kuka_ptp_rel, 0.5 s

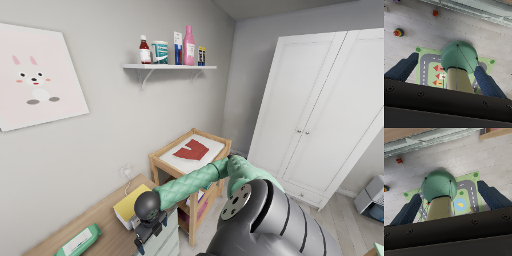R joints 29 60 -57 145 55 -99 74, 429 -225 1052, 0 0 -100, 0 -100 0, 110. L joints 6 57 -35 146 49 -103 64, 403 258 1031, -1 0 -100, 1 -100 0, 110. Torso joints 912. Base. Head -55 25. Camera 141 -73 1704, 51 -74 -43, -82 -58 2

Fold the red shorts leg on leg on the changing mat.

SET_base({forward 8.4, left -93.0, turn_left -0.11})
